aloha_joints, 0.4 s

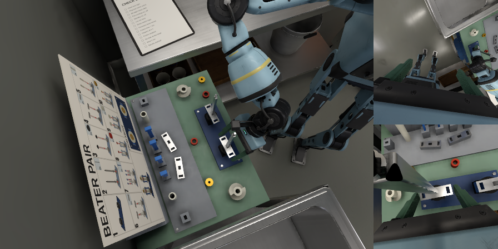R joints 74 70 -102 119 28 -75 115, 388 -425 850, 38 -39 -84, -72 -69 0, 85. L joints 118 0 -71 85 -74 110 -90, 361 -61 1254, 0 0 -100, 0 -100 0, 110. Torso joints 503. Base. Camera 622 -480 1629, -31 -13 -94, -34 94 -1
[2.058, 0.002, -1.238, 1.478, -1.291, 1.920, -1.568, 1.00, 1.290, 1.217, -1.772, 2.076, 0.492, -1.305, 2.013, 0.78, 0.503, 0.000, 0.000, 0.000]

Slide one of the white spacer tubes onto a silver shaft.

[2.057, 0.002, -1.238, 1.479, -1.291, 1.920, -1.567, 1.00, 1.305, 1.237, -1.755, 2.141, 0.510, -1.356, 2.011, 0.78, 0.503, 0.000, 0.000, 0.000]
